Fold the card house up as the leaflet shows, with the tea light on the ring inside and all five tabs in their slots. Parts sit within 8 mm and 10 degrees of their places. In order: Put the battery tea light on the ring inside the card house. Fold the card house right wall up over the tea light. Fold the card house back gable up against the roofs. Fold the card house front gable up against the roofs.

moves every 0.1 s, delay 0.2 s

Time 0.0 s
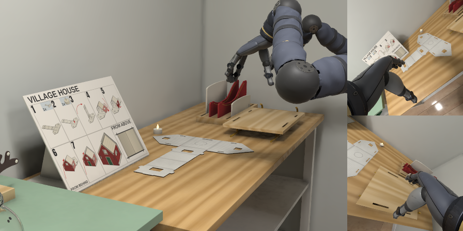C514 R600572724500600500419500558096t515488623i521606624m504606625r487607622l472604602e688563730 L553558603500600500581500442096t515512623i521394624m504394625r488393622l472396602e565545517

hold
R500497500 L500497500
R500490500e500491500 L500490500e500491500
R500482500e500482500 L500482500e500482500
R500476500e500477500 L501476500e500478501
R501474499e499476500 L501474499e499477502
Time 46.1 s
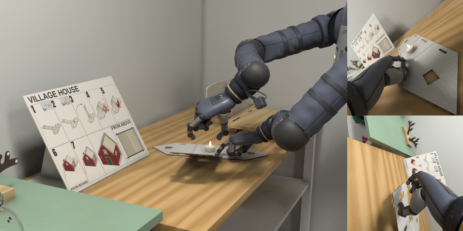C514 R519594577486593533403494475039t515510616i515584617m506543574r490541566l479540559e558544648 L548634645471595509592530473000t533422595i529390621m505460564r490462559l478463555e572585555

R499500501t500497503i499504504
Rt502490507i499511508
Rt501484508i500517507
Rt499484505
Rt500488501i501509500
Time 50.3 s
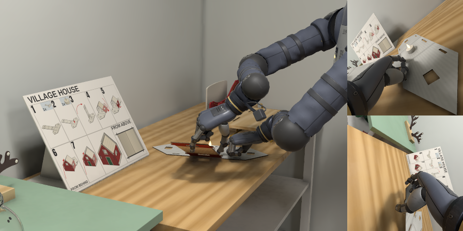C514 R521601583487593534403495476046t515505625i515589625m506543575r490540566l479539559e560554654 L548634645471595509592530473000t533422595i529390621m505460564r490462559l478463555e572584555

R502477512500499500500e495490514
R503474515498498501500e494487519 Li498519504
R503471522497497502500e491477530
R504469528495495502500e493477539
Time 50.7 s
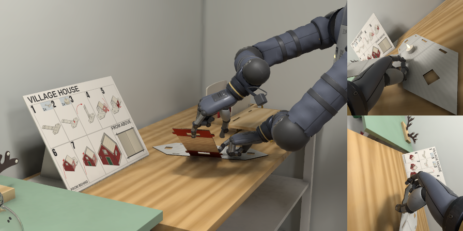C514 R522591588486593533403494475046t515505625i515589625m506543575r490540566l479539559e558548661 L548634645471595509592530473000t533422595i529390621m505460564r490462559l478463555e572584555

R505468533494495502500e498483544
R505469535494496502500 Li498519505
R505471536494498500500
R505473537493499499500
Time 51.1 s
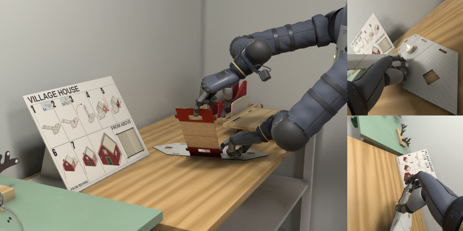C514 R524579598481595526405489470046t515505625i515589625m506543575r490540566l479539559e556541675 L548634645471595509592530473000t533422595i529390621m505460564r490462559l478463555e572584555

R505475539492500498500
R506478541492501497500e517494548
R506480542493501496500e520493546
R507482542494500495500e523493543
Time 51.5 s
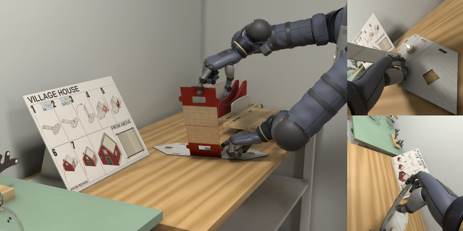C514 R527566616481597513406486469046t515505625i515588625m506543575r490540566l479539559e562538700 L548634645472595509592530473000t533422595i529390621m505460564r490462559l478463555e572584555

R507485542495500495500e526494542
R507487543495501495500
R507489544496501494500
R508492545497501494500e534500534
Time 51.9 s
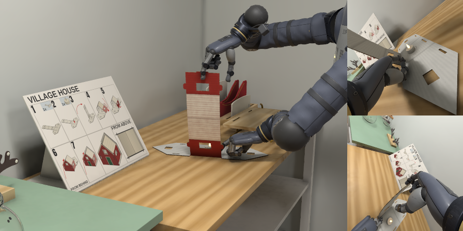C514 R530559632486599506405488470046t515505625i515588625m506543575r490540566l479539559e570536714 L548634645471595509592530473000t533422595i529390621m505460564r490462559l478463555e572585555

R508495545498502494500
R509499545499503494500
R509503544501505495500
R510507543503507496500
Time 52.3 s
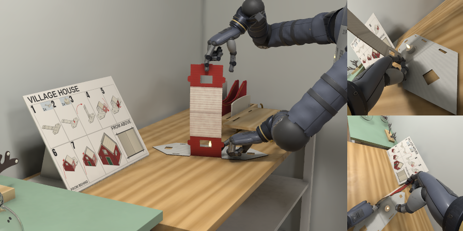C514 R534555651495600501404495473046t515505625i515588625m506543575r490540566l479539559e585535730 L548634645471595508592530473000t533422595i529390621m505460564r490462559l478463555e572585555

R510511541504509497500
R510516540506511498500
R509521537507513499500
R508523532508514499500
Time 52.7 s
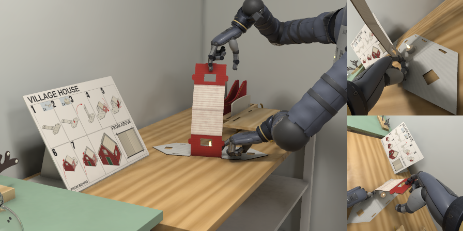C514 R540558672501600505401502485046t515505625i515589625m506543575r490540566l479539559e604533741 L548634645471595508592530473000t533422595i529390621m505460564r490462559l478463555e572585555

R505521525508512500500
R503516517506509500500
R502509508
R500503503i500499500
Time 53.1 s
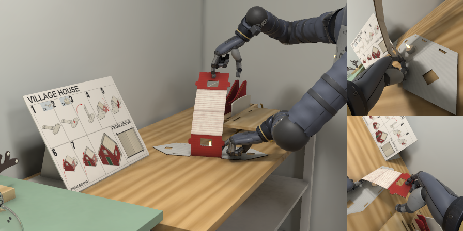C514 R543566684503599514400503502046t515505625i515589625m506543575r490540566l479539559e610533743 L548634645471595508592530473000t533422595i529390621m505460564r490462559l478463555e572585555

hold
R499501500
hold
hold
R498501500
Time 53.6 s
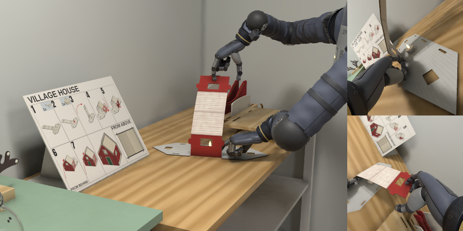C514 R544568686504599516400503506046t515505625i515588625m506543575r490540566l479539559e611534743 L548634645471595508592530473000t533422595i529390621m505460564r490462559l478463555e572585555

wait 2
R499501500
hold
Ri500501500
R499503498502502500500t500504500i500495500
R497506493506505500500 Li499519505
R496508490508507500500
